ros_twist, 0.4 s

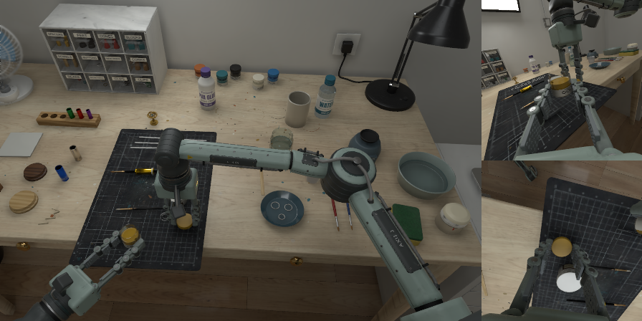R 654 -121 37, 0 0 -100, 70 71 0, 40. L 666 15 68, 18 -98 0, -98 -18 0, 37. Camera 234 84 755, 49 -45 -75, -67 -74 1

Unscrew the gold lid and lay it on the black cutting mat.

right_twist: {linear: {x: 0.000, y: 0.000, z: -0.027}, angular: {x: 0.00, y: 0.00, z: 0.00}}
right_gripper: {position: 0.055}
left_twist: {linear: {x: 0.000, y: 0.001, z: 0.000}, angular: {x: 0.00, y: 0.00, z: 0.00}}
left_gripper: {position: 0.000}
